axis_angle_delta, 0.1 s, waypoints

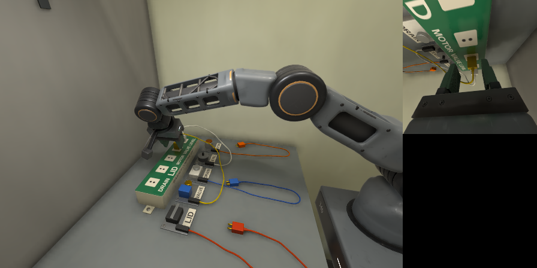R 663 -76 100, -3 -48 -88, 100 1 -4, 45. Base. Camera 403 412 424, 27 -83 -48, -96 -29 -4

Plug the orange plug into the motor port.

position: -2.2 1.7 4.4; rotation: 1.00 -0.04 0.07 7.6; gripper: 5.6
base: 0.0 0.0 0.0
